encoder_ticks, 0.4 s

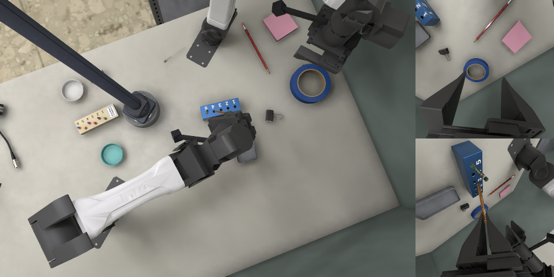R joints 58 3 116 14 72 23, 223 92 121, 10 76 -64, -72 50 48, 6. L joints -6 1 91 86 90 -6, 296 329 175, 4 0 -100, -1 100 0, 75. Camera 235 -52 930, -3 8 -100, 87 50 1
2706,2077,3362,2210,2862,2307,6,1976,2063,3079,3028,3069,1984,75

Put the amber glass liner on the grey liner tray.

2681,2116,3315,2287,2890,2439,4,1976,2063,3079,3028,3069,1984,75
